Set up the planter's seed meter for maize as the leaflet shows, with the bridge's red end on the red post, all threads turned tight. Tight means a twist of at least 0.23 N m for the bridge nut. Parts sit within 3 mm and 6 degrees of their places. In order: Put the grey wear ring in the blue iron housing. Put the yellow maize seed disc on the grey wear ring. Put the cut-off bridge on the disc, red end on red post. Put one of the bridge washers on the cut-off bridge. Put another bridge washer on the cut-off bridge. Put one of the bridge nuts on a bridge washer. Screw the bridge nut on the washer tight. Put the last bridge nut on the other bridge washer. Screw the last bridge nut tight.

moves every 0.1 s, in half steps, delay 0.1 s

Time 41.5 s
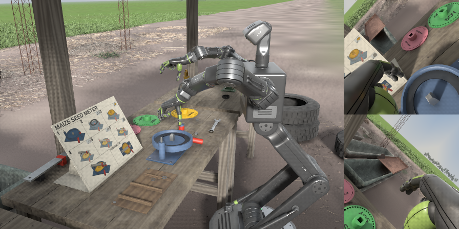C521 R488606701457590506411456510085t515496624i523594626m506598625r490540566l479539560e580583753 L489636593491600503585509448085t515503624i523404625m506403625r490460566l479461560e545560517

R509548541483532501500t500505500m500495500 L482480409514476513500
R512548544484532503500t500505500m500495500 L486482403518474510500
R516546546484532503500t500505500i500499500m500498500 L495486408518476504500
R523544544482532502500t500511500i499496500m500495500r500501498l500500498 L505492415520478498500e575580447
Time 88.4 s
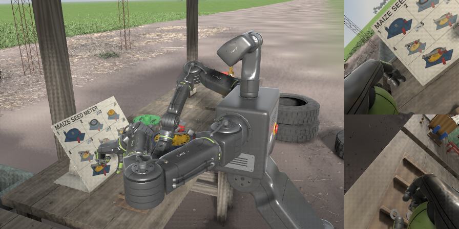C521 R483668528500600500457500410017t517524606i517570608m506544574r490540566l478539560e519579608 L437639495476597509583525451059t515490624i524417626m506416625r490460566l479461560e478597402

R503514505
R504526508
R504528506
R504522501
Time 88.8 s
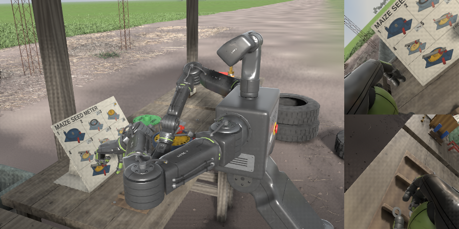C521 R483671529500600500457500410017t517524606i517570608m506544574r490540566l478539560e519581609 L437639495476597509583525451059t515490624i524417626m506416625r490460566l479461560e478597402

R502512501
R502502501
hold
Rt501505500i501495500
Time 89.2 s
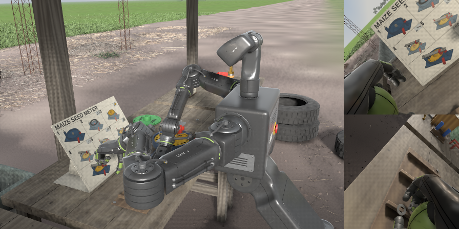C521 R483674529500600500457500410017t517524606i517570608m506544574r490540566l478539560e518584609 L437639496476597509583525450059t515490624i524417626m506416625r490460566l479461560e478597402

hold
Ri500495500
Rt500502500i500495500
Ri501495500
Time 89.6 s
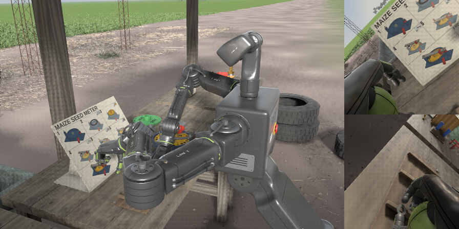C521 R483674529500600500457500410010t518529606i518564608m506543574r490540566l478539560e518584609 L437639496476597509583525451059t515490624i524417626m506416625r490460566l479461560e478597402

Rt500502500i501495500
Rt500503500i501495500
Rt500500499i500499499
Rt500502498i500498498m500500497r500500497l501500498
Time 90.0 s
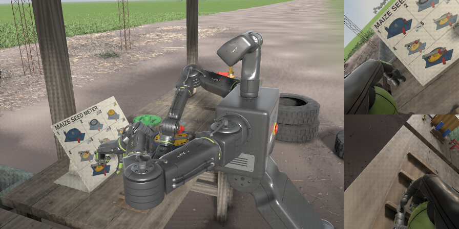C521 R483674529500600500457500410006t518530607i518560608m506543574r490540566l478539560e518584609 L437639496476597509583525451059t515490624i524417626m506416625r490460566l479461560e478597402

Ri500498498
Rt500504499i500496499m500500497r500500497l501500497
R502490501m500500497r500500497
R503482499m500500497r500500497l500500498 L504496501
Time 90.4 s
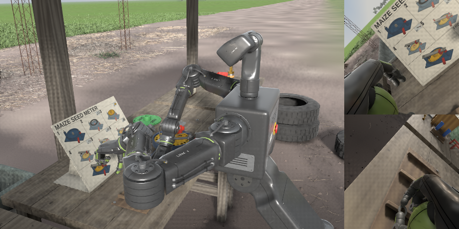C521 R483674529500600500457500410005t518532606i518559607m506544571r490540563l479540557e518584609 L437640496476597509583525451059t515490624i524417626m506416625r490460566l479461560e478597402

R503480499t501503499i501496498m500500497r500500497l500500498
R504478501m500500497r500500497l500500498
R504470501
R502464501t499503499i500497500m500501498r500501498l500501498e508474501
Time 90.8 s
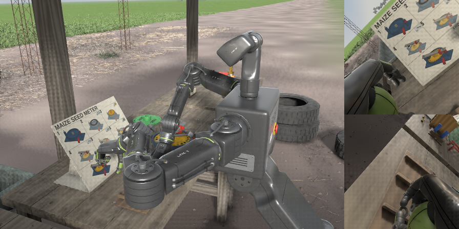C521 R483669529500600500457500410002t518533606i519557607m507544567r490540559l479540554e519581609 L437639496476597509583525451059t515490624i524417626m506416625r490460566l479461560e478597402

R502474501m500501498e504482499
Ri500497499e502494501
Rt500504498i501496498r499501499l500501499
hold
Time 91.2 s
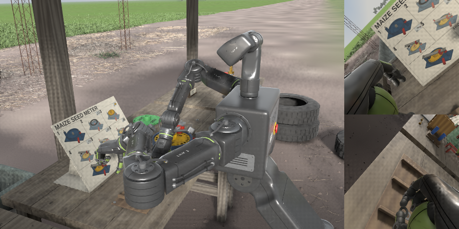C521 R483665529500600500457500410002t517533607i518557608m507545565r490541558l479541553e520578609 L437639496476597509583525451059t515490624i524417626m506416625r490460566l479461560e478597402

hold
Lt500502500i499496500m499505499
Lt500509501i497489501m499521490
Lt500516500i494482499m499533472
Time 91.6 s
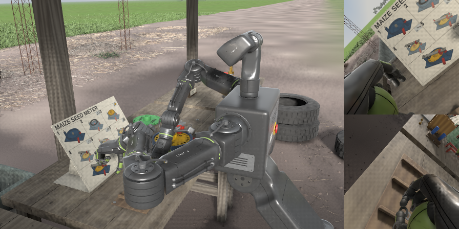C521 R483665529500600500457500410002t518534607i519557608m507545565r490542557l478541552e520578609 L437639496476597509583525450059t515491624i523414626m506420624r490460566l479461560e478597402

Lt500518499i494483498m500532458
Lt501513498i495490497m502516465
Lt500506499m501505480
Lm500501492
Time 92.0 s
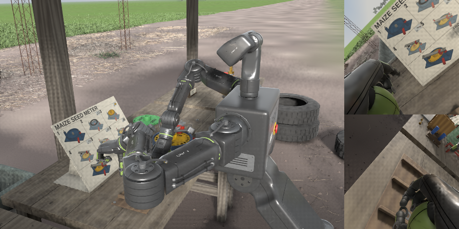C521 R483665529500600500457500410002t518534607i519557608m507545565r490542557l478541552e520578609 L437639496476597509583525450071t515511623i516396624m506456580r490460566l479461560e478597402

Lm500501496
hold
hold
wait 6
R509492528497504508500 L501512522497498491500t500489501i499515501
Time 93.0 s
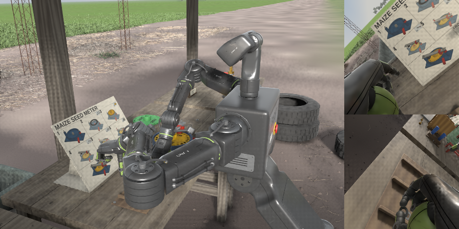C521 R483665529500600500457500410002t518534607i519557608m507545565r490542557l478541552e520578609 L437639496476597509583525451071t515512623i516395623m506457574r490460566l479461560e478597402

R517486556497508516500 L504528544495498484500t500486501i499519496
R521478581497510522500 L516536565502498494500t500487501i500517492
R524472591498512525500 L528538573509496510500i501514484e456520555
R527464596501514523500 L543540572513496513500i501511488
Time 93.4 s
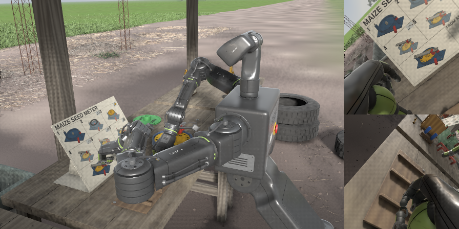C521 R485663539490600498453494412002t518534607i519557608m507545565r490542557l478541552e531578619 L438645503482598508585520451048t515499626i515415620m506457574r490460566l479461560e471599410

R526460593504514518500 L555538567510496508500t500500497i501510493
R522458590507514517500e616502545 L566536556505496497500t500495493i501507499
R521458587505514516500e625526542 L573536548499498489500t501489485i501505500
R522460590505514516500e630540533 L574538544497498484500t501489484
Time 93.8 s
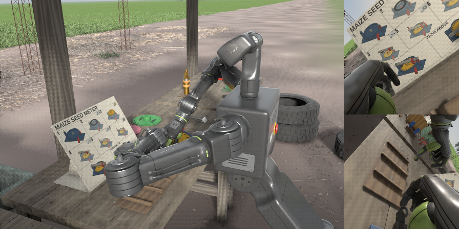C521 R490655560475597502446488417002t518534607i519557608m507545565r490542557l478541552e556579633 L449653518477596514586527456037t515494623i517428608m506457574r490460566l479461560e462606425

R523462594506514515500e628542520 L574540542495498484500t501491489
R522466596504514508500e613536504 L566544537491496482500t501491495
R520468596503514499500t501504498i500496499r500501500 L553548531486496480500t500499500i500502499
R519470595500514487500 L538544524486498480500t500496499i501507497m500500498r500499498l500500498
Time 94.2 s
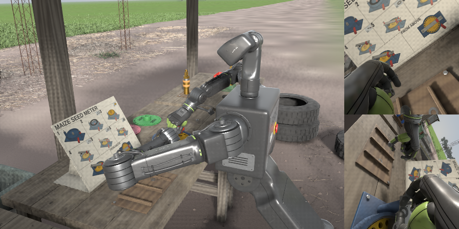C521 R494647580466594508438484423002t518534607i519557608m507545565r490542557l478541552e584588638 L464662527489599510589514457022t516480607i517431608m506457574r490460566l479461560e457613442

R517472594498514480500 L527536515487498483500i499499500m500499500r500499500l500501500
R517474594495512477500 L515522507t500498499i499498501m500500501r500500501l500500501
R519478595494512479500 L506506500497500497500t500499500i499496501l500500501
R517486592494514479500
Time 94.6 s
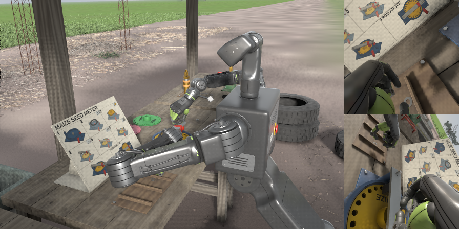C521 R498641602478597509429490430002t518533607i518557608m507545565r490542557l478541552e596591636 L471671531500600500591500458018t516477606i517432607m506456574r490460566l479461559e457617452

R515496585497514478500
R511510573495512477500
R509520560491510476500e475486504
R507526549491510476500e471484505
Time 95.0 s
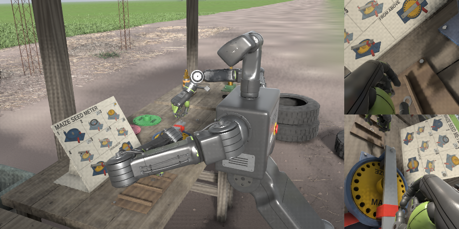C521 R502641620494600506422499437002t518533607i518557608m507545564r490542557l478541552e596592636 L471671530500600500590500457018t516476606i517430607m506457574r490460566l478461560e457617452

R506526538494508481500
R504518520498504489500
hold
hold
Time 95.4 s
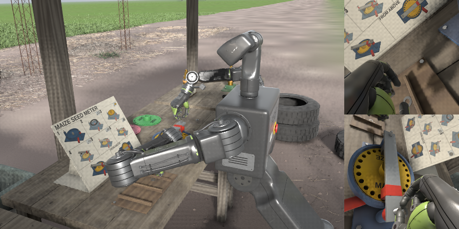C521 R504646629508600500419507441002t518533607i518557608m507545565r490542557l478541552e591590637 L471671531500600500590500457018t516476606i517430607m506457574r490460566l478461560e457617452

hold
hold
R501498498
L499498497
R499498496
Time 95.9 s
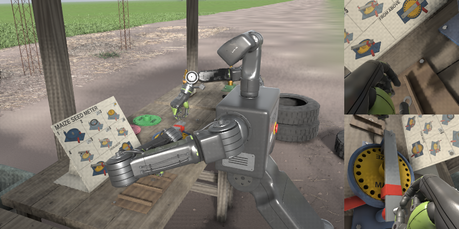C521 R504646629508600500419507441002t518533607i518557608m507545565r490542557l478541552e591589637 L471671530500600500590500457018t516476606i517430607m506457574r490460566l478461560e457617452

L499500496
hold
hold
L501498498
R502500494499500497500
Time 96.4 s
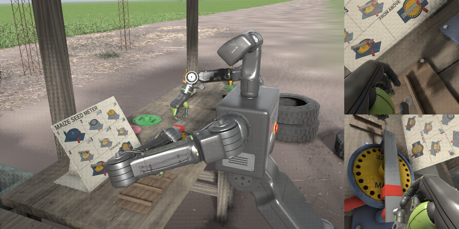C521 R503647629508600500419507441002t518533607i518557608m507545565r490542557l478541552e591589637 L471671530500600500590500457018t516476606i517430607m506457574r490460566l478461560e457617451

R501504490497500497500
R501506490495500496500
R500506494
R501504496
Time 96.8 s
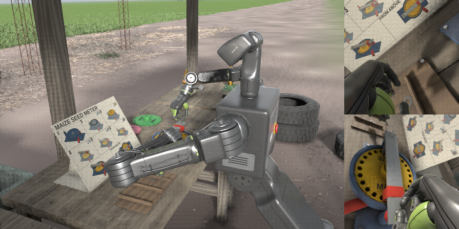C521 R504648627511599498420507441002t518533607i518557608m507545565r490542557l478541552e590589637 L471671530500600500590500457018t516476606i517430607m506457574r490460566l478461560e457617451

R501504496
R501504498
R501504498
R501502498
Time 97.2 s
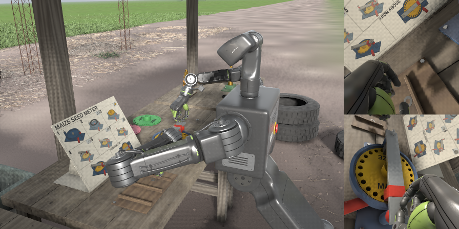C521 R504649627511599498420507441002t518533607i518557608m507545565r490542557l478541552e589590637 L471671530500600500590500457018t516476606i517430607m506457574r490460566l478461560e457617451

hold
hold
hold
R501504496i501496498m500500502r500500502l501499501
R501508496m500499503r500499503l501499503
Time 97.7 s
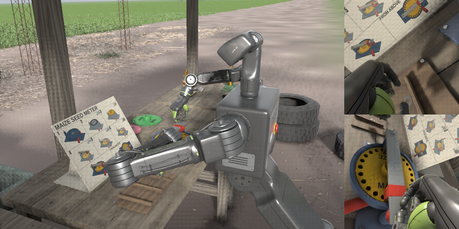C521 R504650627511599498420507441002t518533607i518557608m507545565r490542557l478541552e589590638 L471671530500600500590500457018t516476606i517430607m506457574r490460566l478461560e457617451

R501510498m500499504r500499503
R501510498t500503498i500497498m500500502
Rt500501499i500499499m500501499r500500499l500500499
Rt500499500i500501500m500500498
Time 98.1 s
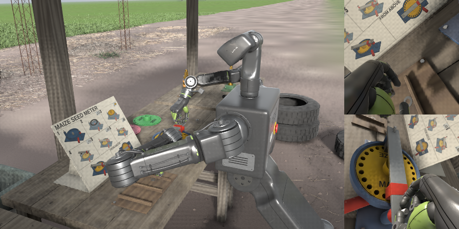C521 R504652627511599498420507441002t519533607i519557608m507544568r490541561l479540555e589590638 L471671530500600500590500457018t516476606i517430607m506457574r490460566l478461560e457617451

R501500498t500496501i500504501m500500498
Rt500494501i499506501r500501499l500500499
Rt499490500i498514500m500500503r500500502l500500502
Rt499495500i498515500m500500506l500500502
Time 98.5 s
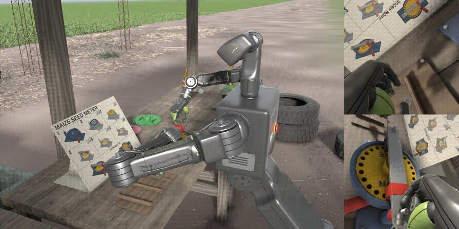C521 R504652627511599498420507441008t518528608i518560607m507544566r490542559l478540553e589590638 L471671530500600500590500457018t516476606i517430607m506457574r490460566l478461560e457617451

Rt499499499i498513500m500500506
Rm500500504r500500502l500500502
Ri499504501m500500503
Ri500502502r500500502
Ri500501502r500500502l500500502
